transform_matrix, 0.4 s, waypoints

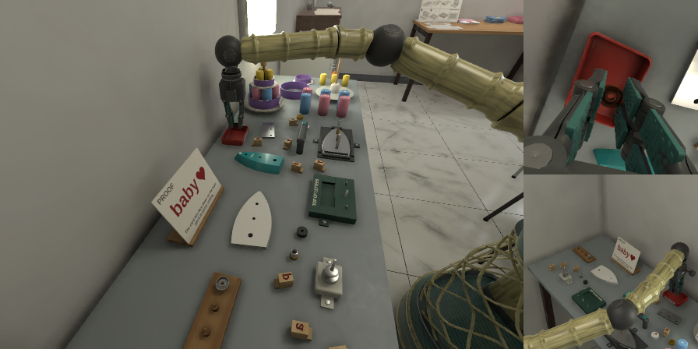R 865 -674 871, 0 -1 -100, -97 25 0, 21. Camera 921 113 1279, -14 -75 -65, -98 20 -2
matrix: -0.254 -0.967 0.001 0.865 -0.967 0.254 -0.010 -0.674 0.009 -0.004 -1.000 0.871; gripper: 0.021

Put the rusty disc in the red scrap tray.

matrix: -0.304 -0.953 0.000 0.869 -0.953 0.304 -0.009 -0.673 0.008 -0.003 -1.000 0.854; gripper: 0.000
